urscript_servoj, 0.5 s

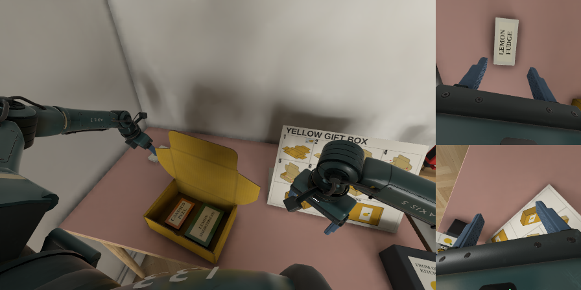R joints 72 30 -81 112 -113 98 -72, 410 -89 185, 12 -7 -99, 48 88 0, 92. L joints 84 65 -120 61 -67 39 -23, 523 547 82, 34 -4 -94, -18 -98 -3, 72. Torso joints 478. Base. Head 24 41. Camera 107 34 614, 69 30 -66, 40 -92 0
servoj([1.2494, 0.5196, -1.4167, 1.9569, -1.9644, 1.7136, -1.2530]) # right
rq_move(41) # right
servoj([1.4720, 1.1296, -2.0884, 1.0670, -1.1617, 0.6838, -0.3970]) # left
rq_move(88) # left
set_torso([0.478])
set_base([0.000, 0.000, 0.0000])
set_head([0.4107, 0.7142])

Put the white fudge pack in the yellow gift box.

servoj([1.2491, 0.5194, -1.4167, 1.9555, -1.9641, 1.7131, -1.2539]) # right
servoj([1.3753, 1.0007, -2.0408, 0.8469, -1.0525, 0.6972, -0.3712]) # left
rq_move(81) # left
set_base([0.000, 0.000, 0.0001])
